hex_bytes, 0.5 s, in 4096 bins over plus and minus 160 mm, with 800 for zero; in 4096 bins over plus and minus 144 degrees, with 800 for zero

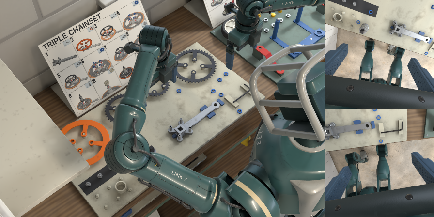R 207 1051 957, 0 100 0, 71 0 71, 110. L -53 1006 789, 0 100 0, 71 0 71, 110. Base. Camera 1347, -3 81 58, 100 4 0

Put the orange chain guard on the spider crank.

8008008008008008000008008008008008008000008F5563802
